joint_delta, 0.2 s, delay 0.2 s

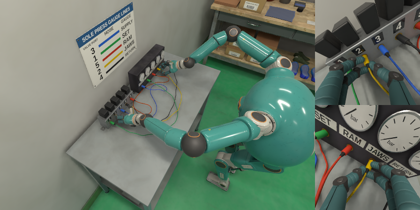R joints 135 36 -125 82 -136 37 -15, 747 -31 46, 82 13 -56, 43 -79 44, 2, tips 0 -11 148, 12 15 147, -12 2 144. L joints 117 89 -114 88 -140 17 -45, 709 455 47, 84 2 -55, -27 -85 -45, 3, tips 0 11 147, 12 -14 146, -12 -4 143. Torso joints 378. Base. Camera 183 844 945, 35 -51 -78, -82 -57 1

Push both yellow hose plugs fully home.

R490485499456503489488498t500505493i500500500m500507501 L501482497470510486496497t500483494i500499500m500490506 B500500500
